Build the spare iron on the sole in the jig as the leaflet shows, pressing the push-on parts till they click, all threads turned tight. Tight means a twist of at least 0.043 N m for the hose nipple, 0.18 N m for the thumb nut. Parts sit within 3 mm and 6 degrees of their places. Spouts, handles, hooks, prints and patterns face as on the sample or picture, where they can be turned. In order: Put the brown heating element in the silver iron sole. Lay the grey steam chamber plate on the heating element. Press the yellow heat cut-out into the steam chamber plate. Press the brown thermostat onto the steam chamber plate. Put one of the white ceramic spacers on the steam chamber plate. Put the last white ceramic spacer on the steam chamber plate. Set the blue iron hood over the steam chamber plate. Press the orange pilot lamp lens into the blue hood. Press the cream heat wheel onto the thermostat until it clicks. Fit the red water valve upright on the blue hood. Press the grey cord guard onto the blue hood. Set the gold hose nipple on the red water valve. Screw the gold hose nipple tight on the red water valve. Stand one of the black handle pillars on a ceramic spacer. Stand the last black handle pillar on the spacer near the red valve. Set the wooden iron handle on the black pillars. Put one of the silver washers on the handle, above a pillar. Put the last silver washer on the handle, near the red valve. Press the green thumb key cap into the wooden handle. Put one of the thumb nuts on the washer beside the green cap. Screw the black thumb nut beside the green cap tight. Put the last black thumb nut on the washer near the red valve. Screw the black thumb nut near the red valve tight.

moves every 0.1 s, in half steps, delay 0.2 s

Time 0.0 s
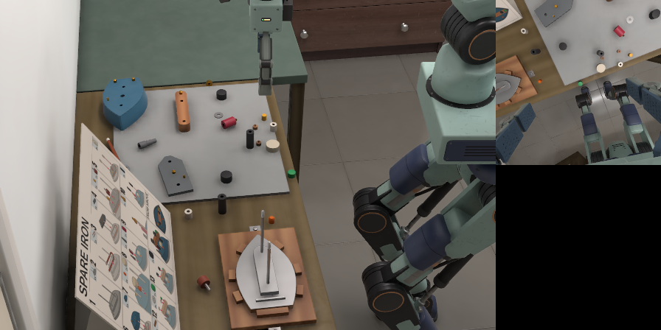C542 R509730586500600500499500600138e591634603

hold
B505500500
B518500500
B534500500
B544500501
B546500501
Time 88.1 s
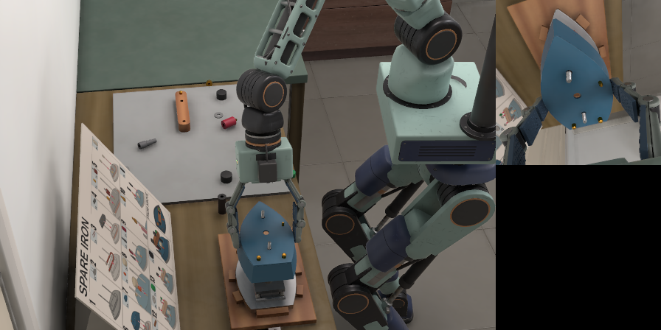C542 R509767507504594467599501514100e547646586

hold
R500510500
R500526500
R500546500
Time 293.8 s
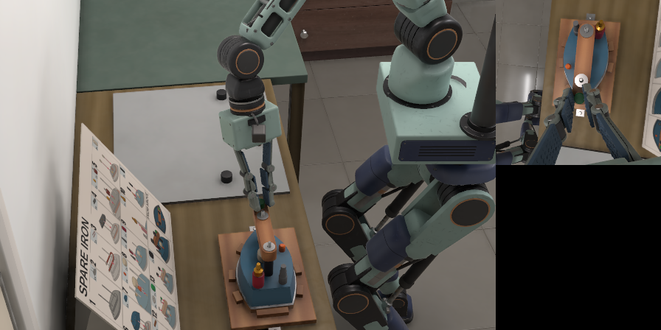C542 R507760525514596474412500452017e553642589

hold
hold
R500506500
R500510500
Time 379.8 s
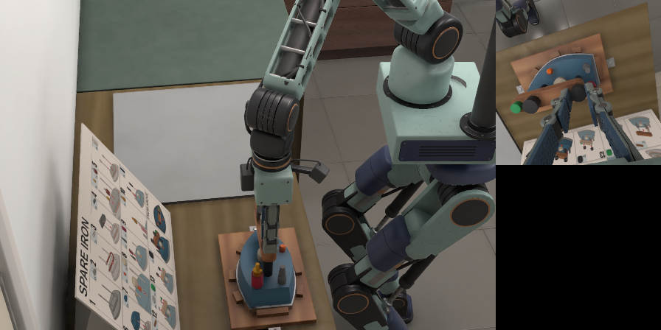C542 R510758499500600500491500400024e548653570

R500500500500604500500
R500500500500602500500
R500500500500606500500
R500500500500606500500
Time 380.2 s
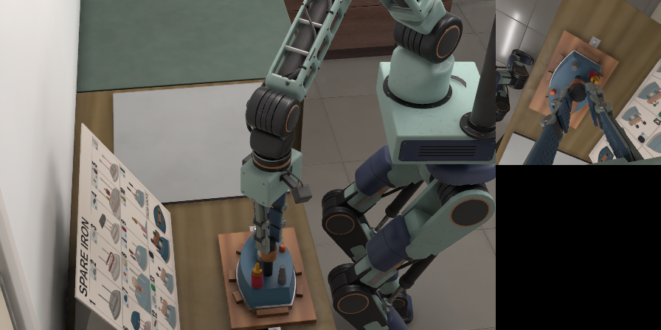C542 R510758499499600500424499435024e552652567

R500500500500602500500
R500500500500606500500
R500500500500606498500
R500500500500604498500
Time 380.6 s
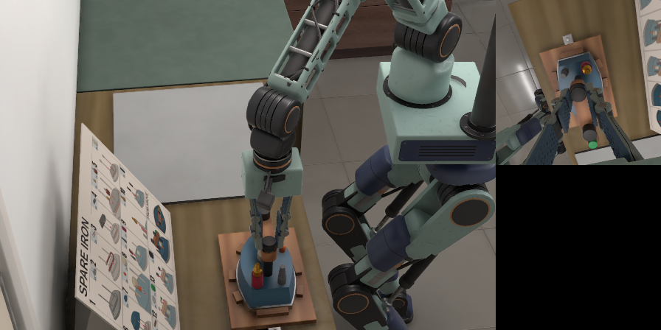C542 R510758499499600500400499507024e557651564

R500500500500604498500
R500500500500604500500e524504482
R500500500500604500500
R500500500500604500500
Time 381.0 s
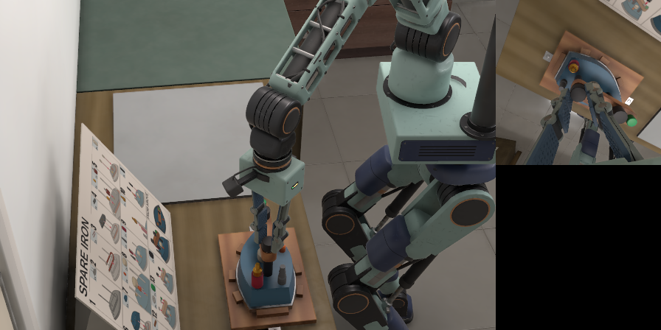C542 R510758499499600500434500575024e561651560

R500500500500606500500
R500500500500604500500
R500500500500604500500
R500500500500602500500
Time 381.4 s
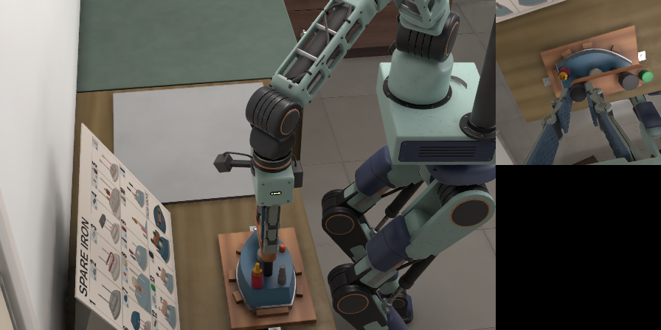C542 R510758499499600500507500600024e565652557

R500500500500604500500
R500500500500606500500e526506479
R500500500500604500500
R500500500500608500500
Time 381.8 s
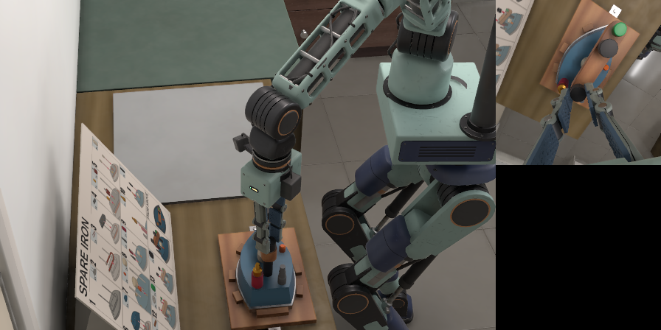C542 R510758499500600500574500567024e570653553

R500500500500608500500
R500500502500608500500
R500500500500608500500
R500500500500600500500
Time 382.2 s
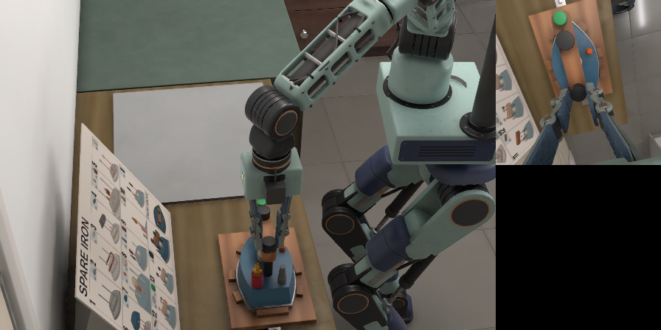C542 R510758499500600500600500496026e574655549

R500500500500562500500
R500500502502526500500
hold
R500500500500502500500
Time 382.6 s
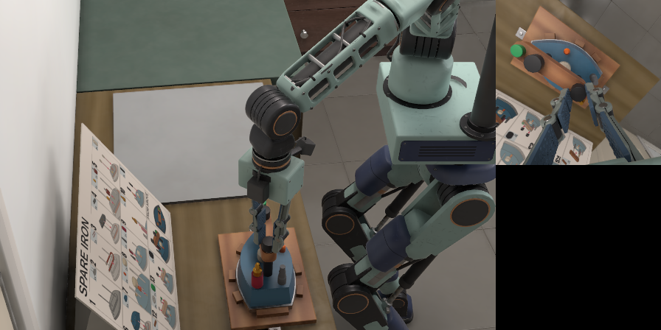C542 R510758499500600500582500443025e577657547

hold
hold
R500500500500524500500
R500500500500544500500
R500500500500536500500
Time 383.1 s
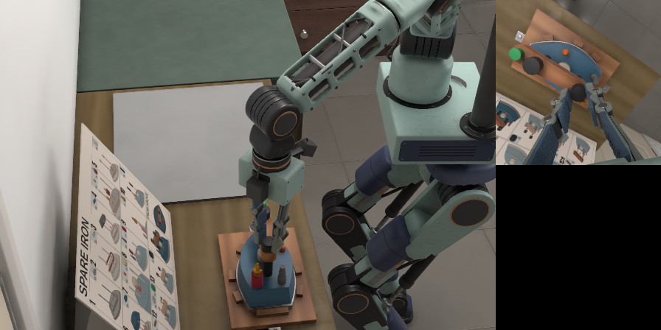C542 R510758499500600500581500441025e577657546

hold
hold
R500500500500502500510
R500500500500502500508
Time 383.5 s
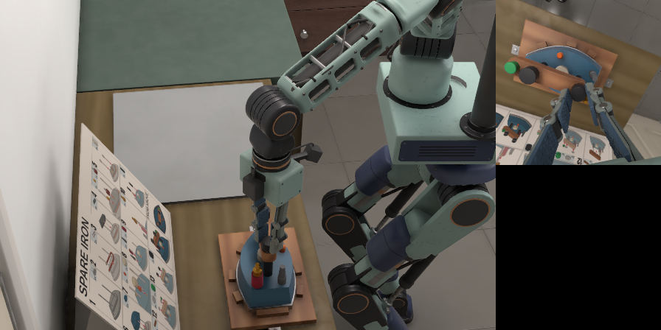C542 R510758499500600500568500427025e578658546

hold
hold
hold
R500490500
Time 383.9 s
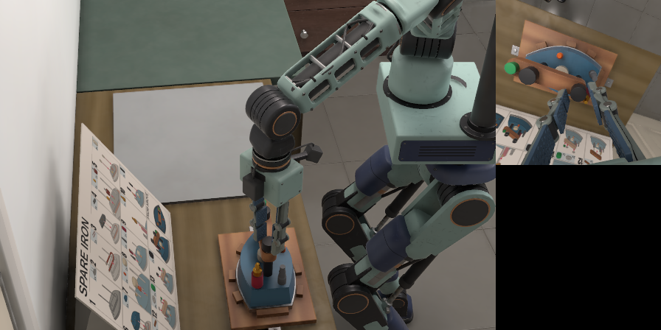C542 R510758499500600500567500426033e578658546

R500478502
R500462504500496500500
R499450510500492500500
R501448528500484500500e511474527
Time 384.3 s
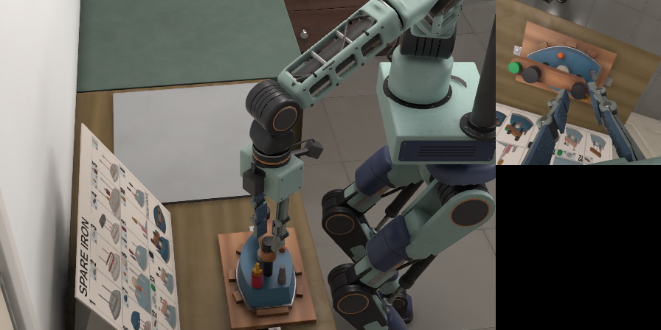C542 R510754499500600500568500427033e578656547

R500452544500476500500
R499458556500468500500
R498460562502464500500
R498462566502462500500
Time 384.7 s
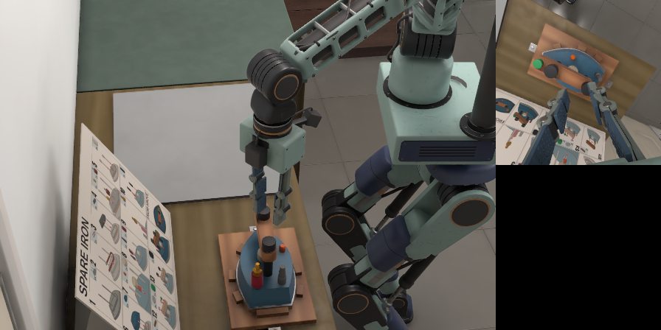C542 R510743508500600499580500440033e580649556

R500462566502460500500
R500462564500462500500
R500466558500466500500
R498474544502474500500
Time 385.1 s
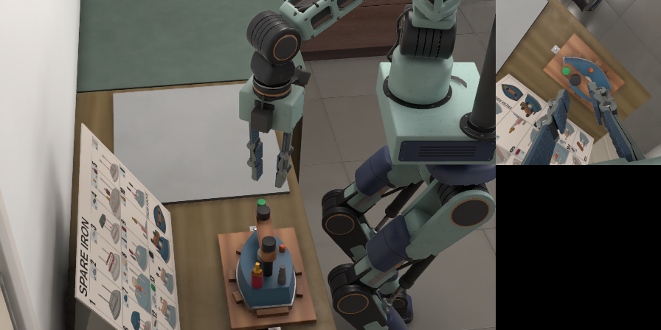C542 R510735522500600499594500465033e581641568

R499484528502484500500
R499494512502492500500
hold
hold
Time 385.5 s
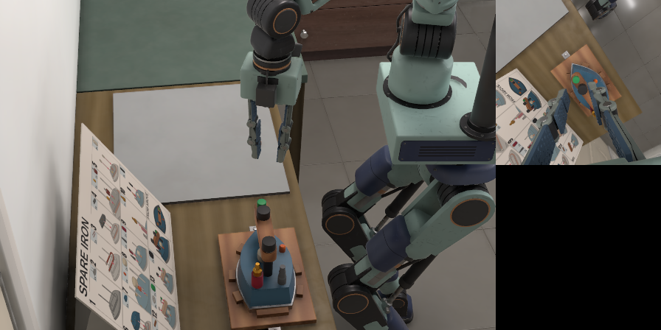C542 R510731529499600499598500479033e581638575

hold
hold
hold
hold
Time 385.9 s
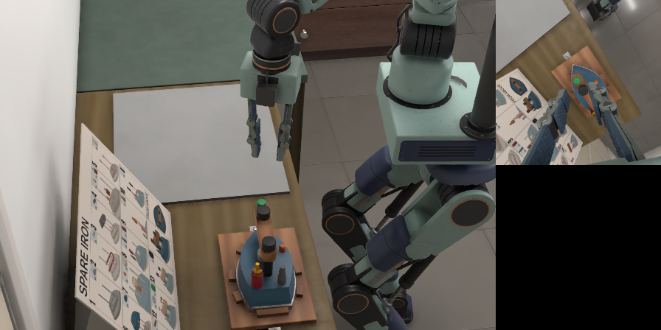C542 R510731529500600500598500479033e581638574

hold
hold
hold
hold
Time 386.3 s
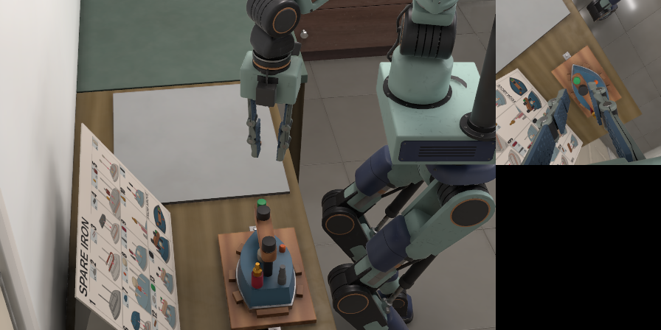C542 R510731529500600500598500479033e581638574

hold
hold
hold
hold
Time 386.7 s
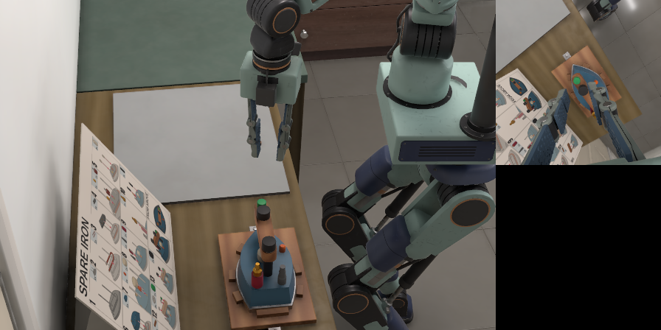C542 R510731529500600500598500479033e581638574

done
